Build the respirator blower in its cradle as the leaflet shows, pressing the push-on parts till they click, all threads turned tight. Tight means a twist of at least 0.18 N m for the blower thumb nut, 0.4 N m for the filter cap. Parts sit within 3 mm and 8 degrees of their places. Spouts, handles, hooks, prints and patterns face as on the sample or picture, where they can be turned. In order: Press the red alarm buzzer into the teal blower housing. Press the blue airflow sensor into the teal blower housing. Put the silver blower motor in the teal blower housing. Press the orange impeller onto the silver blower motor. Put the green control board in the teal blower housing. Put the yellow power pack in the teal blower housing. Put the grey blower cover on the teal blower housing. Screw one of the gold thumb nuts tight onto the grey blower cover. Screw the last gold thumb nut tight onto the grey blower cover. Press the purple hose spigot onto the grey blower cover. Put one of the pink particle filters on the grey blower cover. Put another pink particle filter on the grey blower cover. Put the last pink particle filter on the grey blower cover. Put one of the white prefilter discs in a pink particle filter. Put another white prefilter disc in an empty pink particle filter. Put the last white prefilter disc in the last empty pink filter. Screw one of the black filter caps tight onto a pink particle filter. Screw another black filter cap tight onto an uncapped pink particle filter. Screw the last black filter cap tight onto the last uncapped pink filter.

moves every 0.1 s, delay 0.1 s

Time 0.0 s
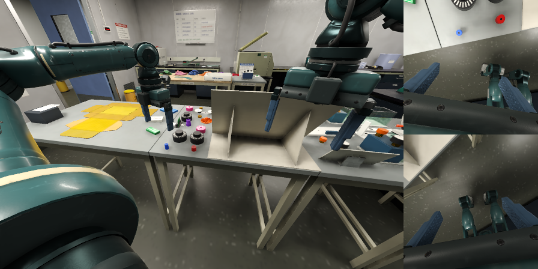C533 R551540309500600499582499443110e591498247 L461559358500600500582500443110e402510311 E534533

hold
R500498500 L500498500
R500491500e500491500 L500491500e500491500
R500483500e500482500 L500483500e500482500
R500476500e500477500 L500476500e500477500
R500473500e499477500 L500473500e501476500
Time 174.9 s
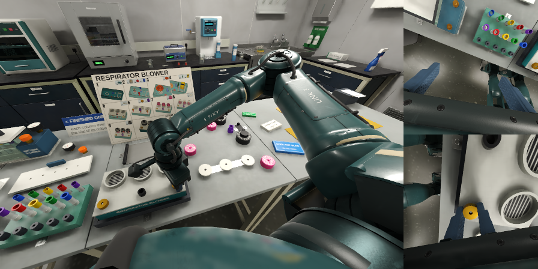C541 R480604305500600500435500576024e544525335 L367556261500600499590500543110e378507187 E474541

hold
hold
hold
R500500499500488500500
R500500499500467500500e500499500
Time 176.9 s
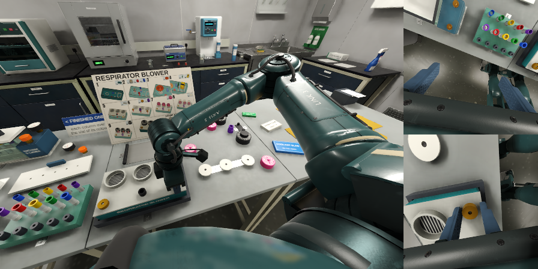C541 R480604304500600500541500409034e545527335 L367556261500600499590500543110e378507187 E474541

R500500500500447500500e501498500
R500500500501447500500
R500500500501447500500
R500501500500447500500
R500500501500447500500
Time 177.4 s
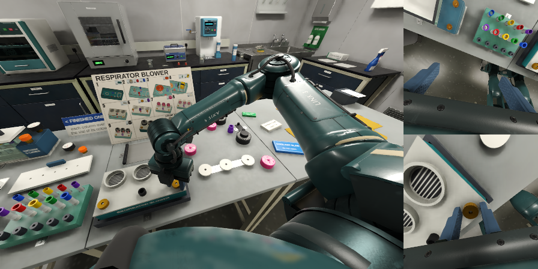C541 R480603304500600500599500483034e545527335 L367556261500600499590500543110e378507187 E474541

R500500501500447500500e498499499
R500501500501447500500
R500500500501447500500
R500500500500447499500
R500500501500447500500
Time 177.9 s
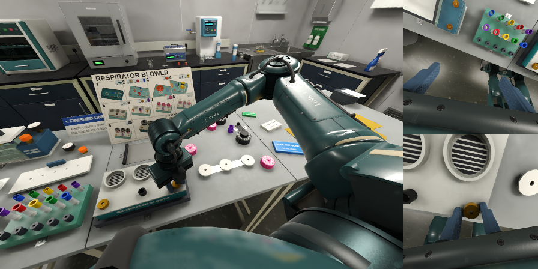C541 R480604305500600500561500579034e545529335 L367556261500600499590500543110e378507187 E474541

R500500500500448500500e500500500
R500500500501447500500
R500500500501447500500
R500501500500459500500
R500501500500480500500
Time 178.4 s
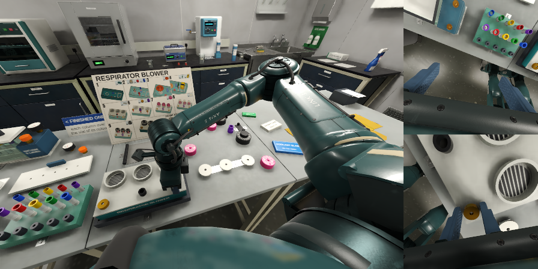C541 R480604305500600500479500598034e545529335 L367556261500600499590500543110e378507187 E474541

hold
hold
R501500500500500500483
hold
hold
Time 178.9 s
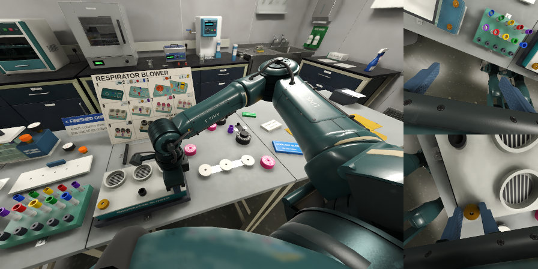C541 R480604305500600500470500595026e546529335 L367556261500600499590500543110e378507187 E474541

hold
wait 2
R500500500500522500500e498496499
R500500500500544500500
R500500500500552500500
R499500500500552500500
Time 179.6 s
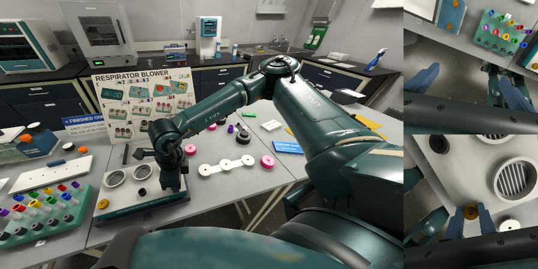C541 R480604305500600500511500599025e545529335 L367556261500600499590500543110e378507187 E474541

R499500500499552500500e500497500
R500500500499553500500
R500500500500553500500
R500500500500553501500
R500500500500553501500
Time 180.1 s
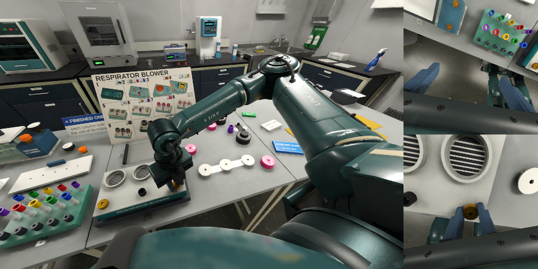C541 R480604305500600500583500556025e545528335 L367556261500600499590500543110e378507187 E474541

R500500500500553501500e501499500
R500500500499553501500
R499500500499553501500
R499500500500553501500e501496500
R499500500500553501500
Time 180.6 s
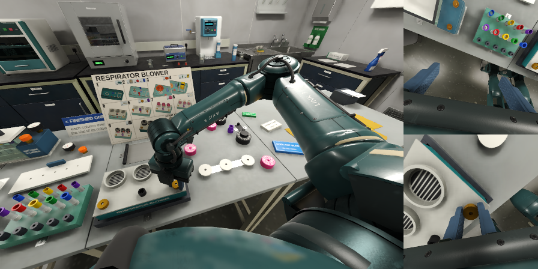C541 R480604305500600500592499462025e545528335 L367556261500600499590500543110e378507187 E474541

R500500500500553501500
R500500500500553501500
R500500500500553501500
R500500500500553500500e500498500
R500500500500553500500
